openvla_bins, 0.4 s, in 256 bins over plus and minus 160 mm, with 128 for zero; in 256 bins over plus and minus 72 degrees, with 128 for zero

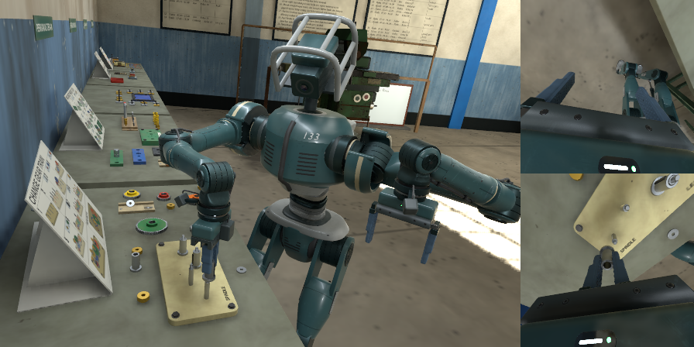R -113 202 827, -11 94 34, 27 -30 91, 19. L 298 160 814, -9 93 35, -82 -27 50, 110. Base. Camera 607, 10 -93 -34

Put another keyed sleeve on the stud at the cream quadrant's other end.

126 128 135 128 128 127 19 128 128 128 128 128 128 255 128 128 128
